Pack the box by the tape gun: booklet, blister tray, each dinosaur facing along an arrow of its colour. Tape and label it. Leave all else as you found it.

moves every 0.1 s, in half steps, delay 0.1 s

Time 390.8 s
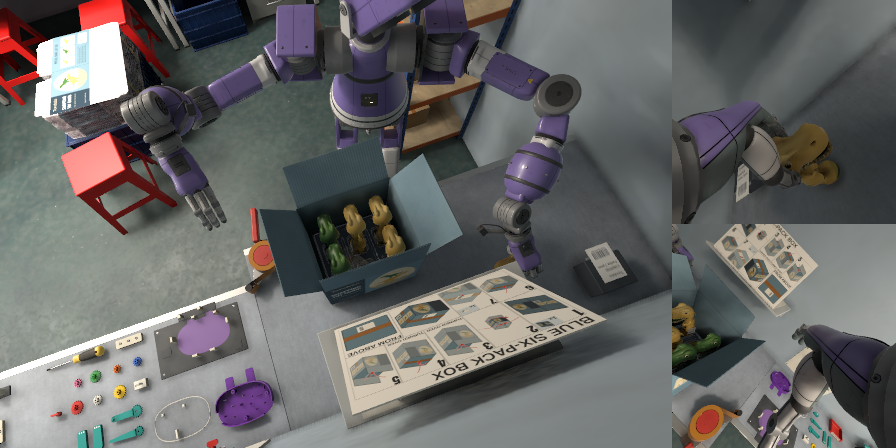C569 R410695340500599483554486417096t515464606i521630607m504630609r487631604e390707413 L612780318523597509461500592053t515491624i521425626m504420626r487425622e618698398

Lt500490499i500504499m500503499
Lt501482498i500507498m500505498
Lt501478497i500511497m500506498
Lm500506499
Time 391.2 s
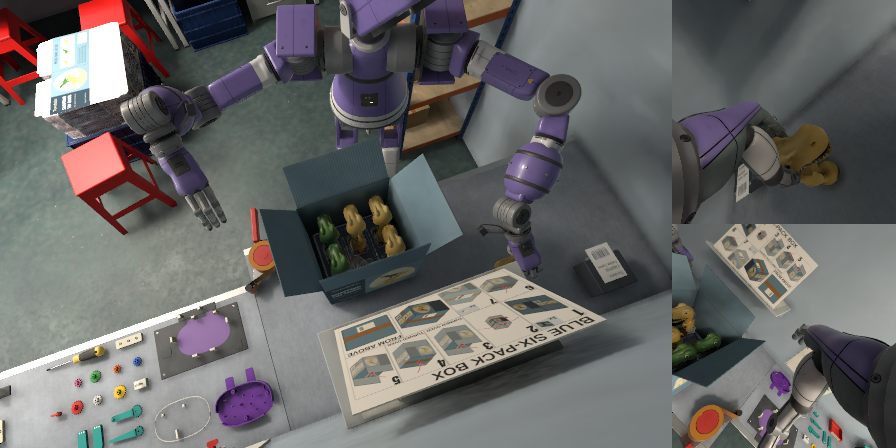C569 R410695340500599483554486417096t515464606i521630607m504630609r487631604e390707413 L612780318523597509461500592049t515488624i521427625m504421625r487429622e618698398

Lt501479497i500513497m500508498r500502500
Lm500509499
hold
Lt502479497i499513498
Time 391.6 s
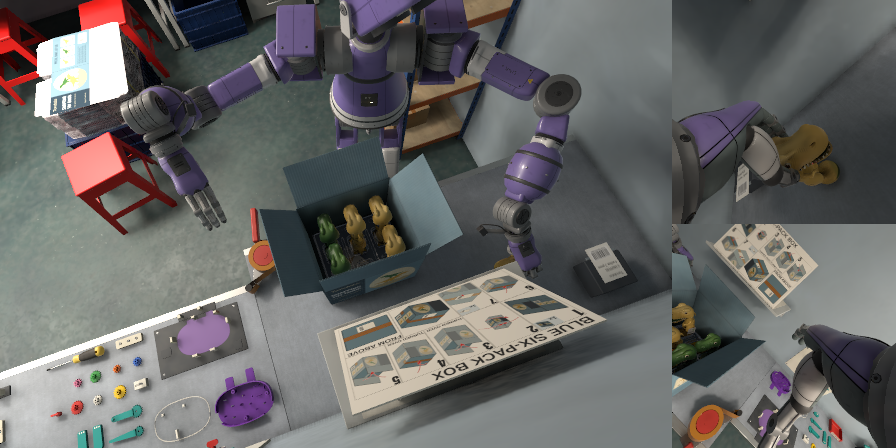C569 R410695340500599483554486417096t515464606i521630607m504630609r487631604e390707413 L612780318523597509461500592048t515487624i521427625m504422625r487430622e618698398

hold
hold
hold
L500498500
L500492500e504506505
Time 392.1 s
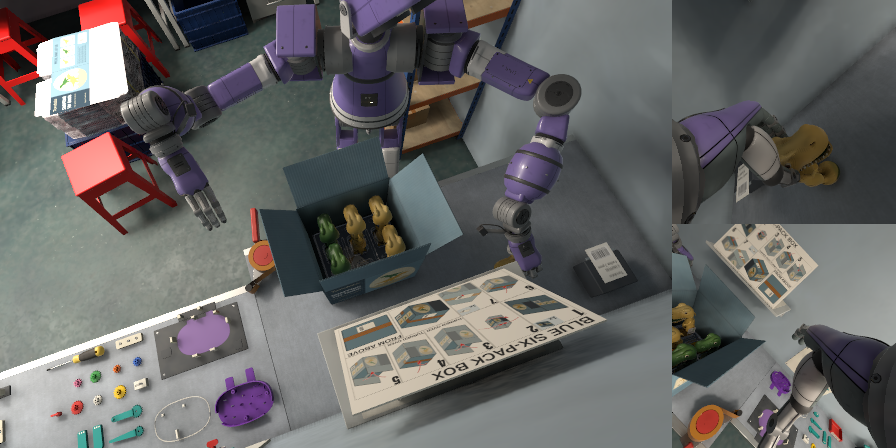C569 R410695340500599483554486417096t515464606i521630607m504630609r487631604e390707413 L612780318523597509461501592048t515488624i521427625m504422626r487430622e618698398

L501484498e506508509
L503470499500502500500
L507450500500506500500
L513428502500512500500
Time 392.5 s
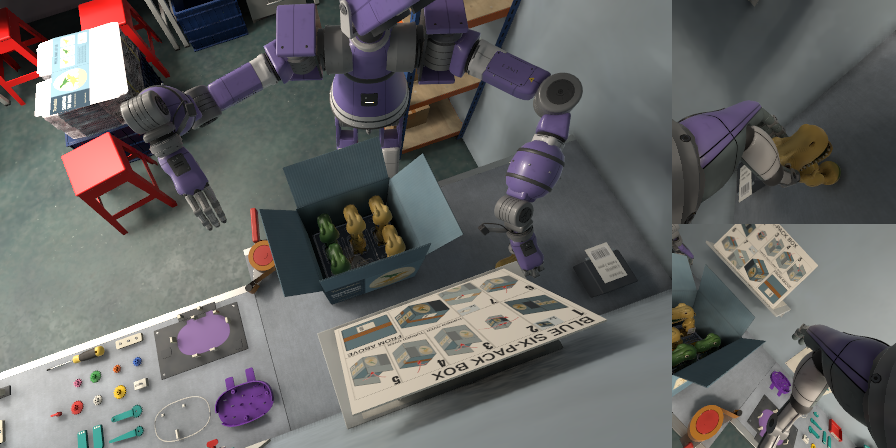C569 R410695340500599483554486417096t515464606i521630607m504630609r487631604e390707413 L612776318523597509462501592048t515488624i521427626m504422626r487430622e619698400

L519410503500518500500
L525396502500524500500
L529390503500526500500
L529384503500528500500e516474537
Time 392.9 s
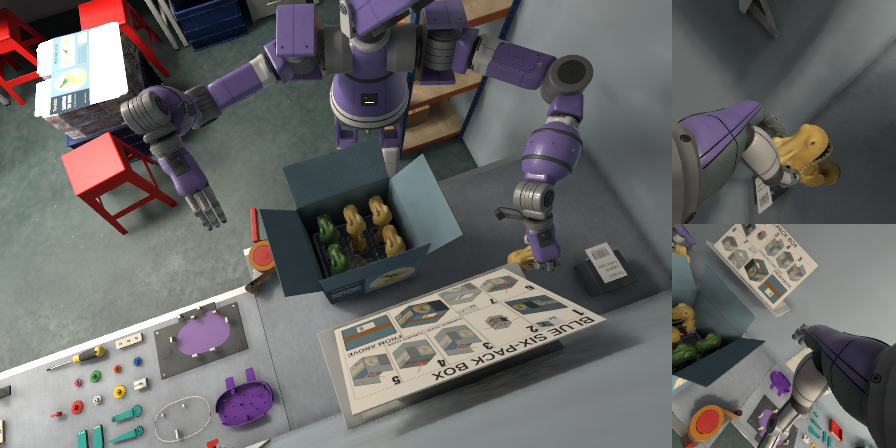C569 R410695340500599483554486417096t515464606i521630607m504630609r487631604e390707413 L617757318524597505474501597048t515488624i521428626m504422626r487430622e624694409

L529384503501528498500e511474531
L532382502501530498500e506476521
L532382502500530500500
L525386502498530499500
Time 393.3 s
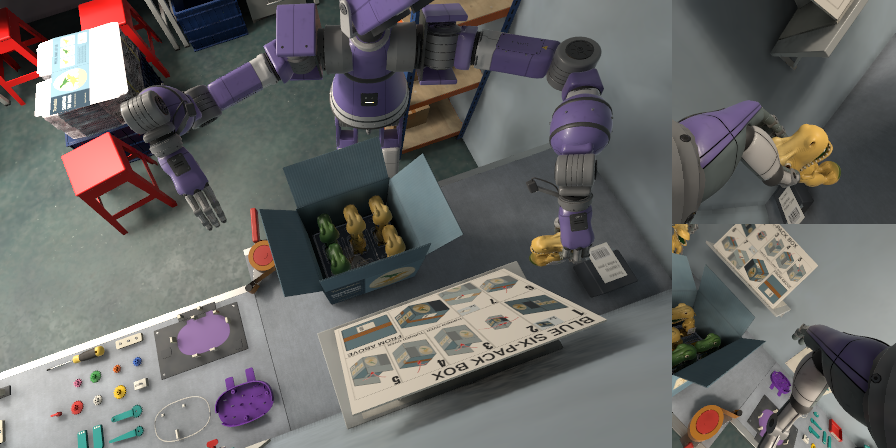C569 R410695340500599483554486417096t515464606i521630607m504630609r487631604e390707413 L623731318525597500496501600048t515488624i521428626m504422626r487430622e627688416

L518388502499530497500
L496396502501530498500
L469404503502530501500
L443414503502530504500e480460479
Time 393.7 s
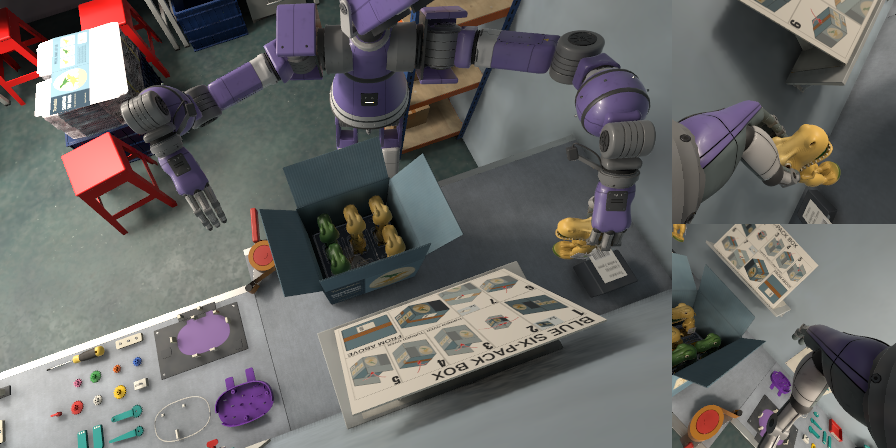C569 R410695340500599483554486417096t515464606i521630607m504630609r487631604e390707413 L626707319524597494518501598048t515488624i521428626m504422626r487430622e625683415

L420420502502530504500e476456479
L407424503502532504500e473458475
L402426502503532507500e468460472
L402428502503532507500
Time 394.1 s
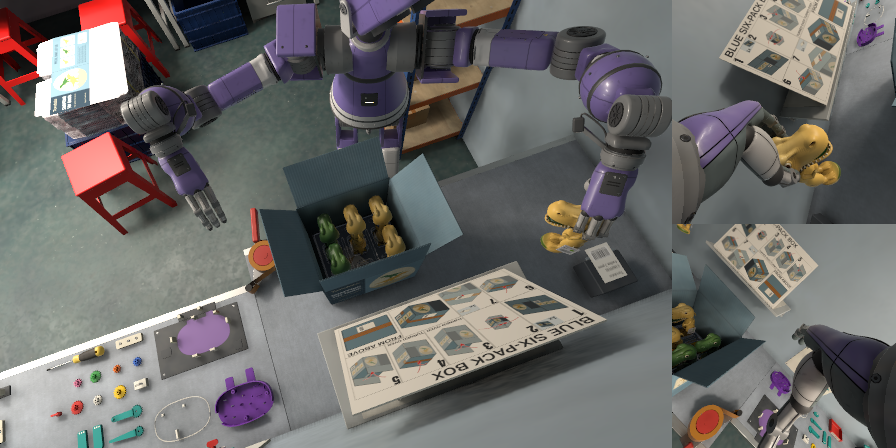C569 R410695340500599483554486417096t515464606i521630607m504630609r487631604e390707413 L610689319520598490541501591048t515488624i521428626m504422626r487430622e620674411

L404428503504532505500
L405432502504530505500
L403434500501530506500
L402448502502528504500e448466470
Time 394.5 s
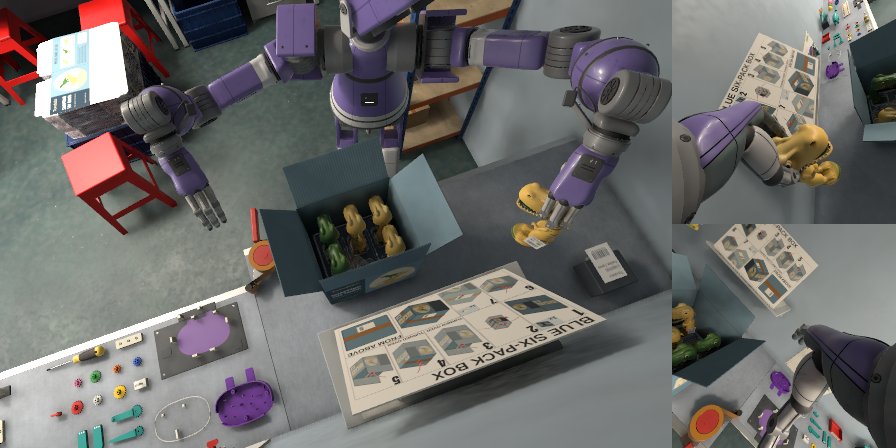C569 R410695340500599483554486417096t515464606i521630607m504630609r487631604e390707413 L589673320513599489562501579047t515488624i521428626m504422626r487430622e611666403

L400470503502526504500e456474476
L392494503501524503500e468488476
L390518503502522501500e477498480
L390534503500520500500e480502479
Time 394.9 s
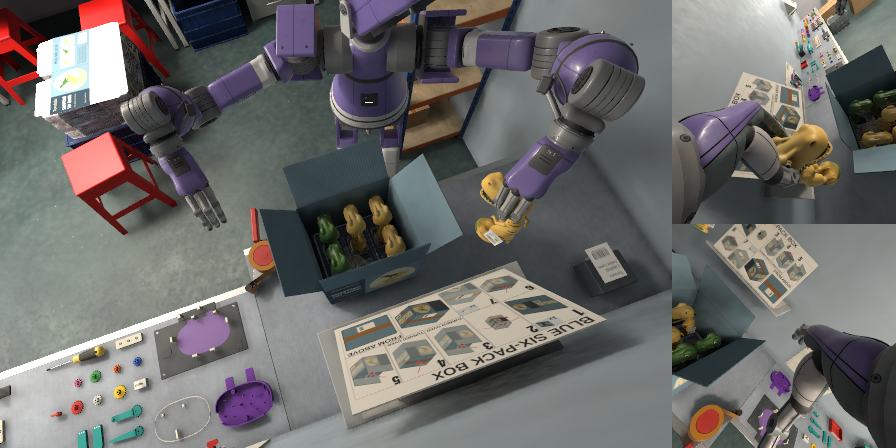C569 R410695340500599483554486417096t515464606i521630607m504630609r487631604e390707413 L566666320508599488576502564047t515487624i521428626m504422626r487430622e601660397

L385542503500520500500e476506474
L385542503500520500500e470508470
L387538504500520500500e463508468
L384540504500520500500e456504468
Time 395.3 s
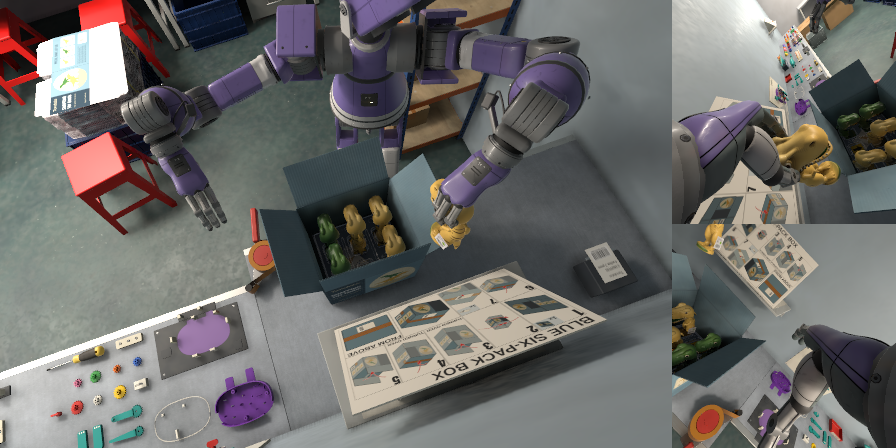C569 R410696339500599483554486417096t515464606i521630607m504630609r487631604e390707413 L541675321507599487585501552047t515487624i521428626m504422626r487430622e596661391

L388544502502518501500e452506468
L390538503502518501500e446506469
L402534502500518500500e447508472
L424530502500514500500e455508477
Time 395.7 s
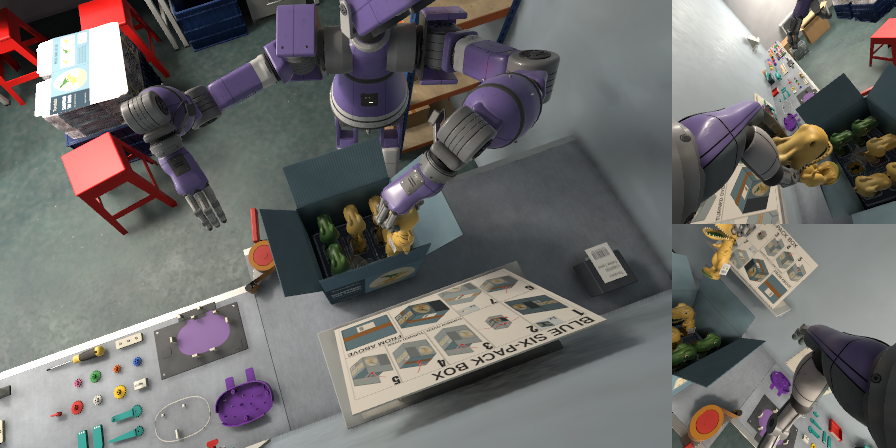C569 R410695340500599483554486417096t515464606i521630607m504630609r487631604e390707413 L516683322505599487592500539047t515487624i521428626m504422626r487430622e584662384

L446520502500510500500
L470512502
L488506499
hold
